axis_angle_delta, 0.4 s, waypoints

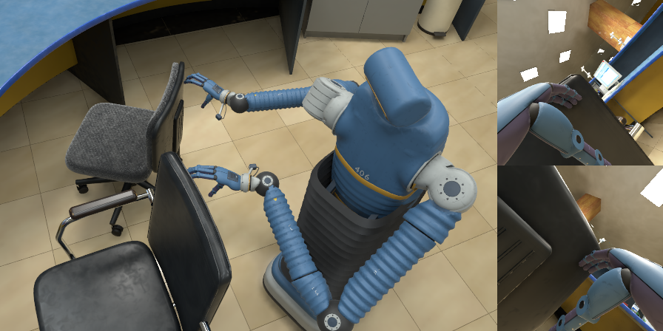R 101 -885 652, 20 -74 -64, 18 -61 77, 116, tips 15 -27 139, 22 110 142, 6 111 142, -10 112 137. L 484 -385 810, 57 -56 -61, -43 43 -79, 116, tips 15 27 139, 23 -111 142, 6 -111 142, -10 -110 138. Camera 1101 366 2123, -48 -42 -77, -73 68 8

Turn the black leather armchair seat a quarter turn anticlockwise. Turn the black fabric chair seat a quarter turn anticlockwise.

right position: -2.5 -8.5 -0.2; rotation: -0.82 -0.36 -0.44 1.7; thumb: 0.0 0.0 0.0; index: 0.1 0.4 -0.1; middle: 0.0 0.0 0.0; ring: 0.0 0.0 0.0
left position: 2.6 -9.6 -0.2; rotation: -0.55 -0.55 -0.63 2.3; thumb: 0.0 0.0 0.0; index: 0.1 -0.1 0.0; ring: -0.2 -0.7 -0.1
